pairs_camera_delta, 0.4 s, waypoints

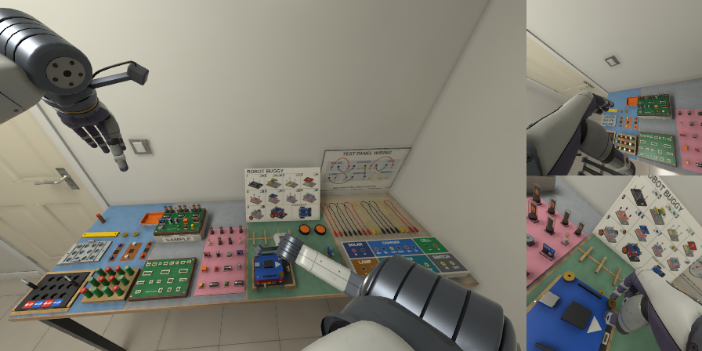R 66 329 745, 1 82 57, -7 -57 82, 10, tips 14 29 124, 15 65 126, 6 44 67, -9 40 59, -21 40 54. L -335 -47 413, 0 82 57, 61 46 -65, 96, tips 15 12 123, 21 -106 124, 4 -106 125, -13 -107 122, -28 -104 102. Base. Camera 787, 0 -82 -57

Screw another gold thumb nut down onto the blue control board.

R: position x=-2 y=+0 z=+0 rotation rx=-0.1 ry=-39.2 rz=-26.9 grip=-10 thumb thumb_x=+1 thumb_y=+5 thumb_z=+0 index index_x=+0 index_y=-7 index_z=-1 middle middle_x=+0 middle_y=-1 middle_z=+7 ring ring_x=-1 ring_y=+0 ring_z=+7 little little_x=+0 little_y=-1 little_z=+6 | L: position x=-2 y=+0 z=+1 rotation rx=+0.0 ry=+0.0 rz=-0.1 | base forward=+0 left=+0 turn_left=+0.0
